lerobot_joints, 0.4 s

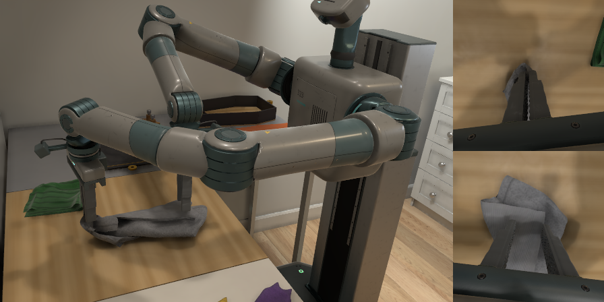R joints 113 13 -115 113 -75 64 99, 493 0 826, 0 0 -100, 13 99 0, 43. L joints 91 9 -88 62 -86 88 -117, 731 4 836, -1 -9 -100, 18 -98 9, 4. Torso joints 555. Base. Camera 804 915 1423, -38 -82 -42, -92 40 6
{"right_j1.pos": 113.3, "right_j2.pos": 13.3, "right_j3.pos": -114.9, "right_j4.pos": 113.2, "right_j5.pos": -75.3, "right_j6.pos": 64.3, "right_j7.pos": 99.0, "right_grip.pos": 34, "left_j1.pos": 91.5, "left_j2.pos": 9.2, "left_j3.pos": -88.1, "left_j4.pos": 62.0, "left_j5.pos": -86.5, "left_j6.pos": 88.4, "left_j7.pos": -116.8, "left_grip.pos": 3, "t1.pos": 555.1, "forward.pos": 0.0, "left.pos": 0.0, "turn_left.pos": 0.0}

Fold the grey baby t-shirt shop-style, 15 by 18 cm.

{"right_j1.pos": 110.9, "right_j2.pos": 12.2, "right_j3.pos": -117.4, "right_j4.pos": 115.6, "right_j5.pos": -80.4, "right_j6.pos": 61.9, "right_j7.pos": 103.0, "right_grip.pos": 34, "left_j1.pos": 91.5, "left_j2.pos": 9.2, "left_j3.pos": -88.1, "left_j4.pos": 62.0, "left_j5.pos": -86.5, "left_j6.pos": 88.4, "left_j7.pos": -116.9, "left_grip.pos": 0, "t1.pos": 555.1, "forward.pos": 0.0, "left.pos": 0.0, "turn_left.pos": 0.0}
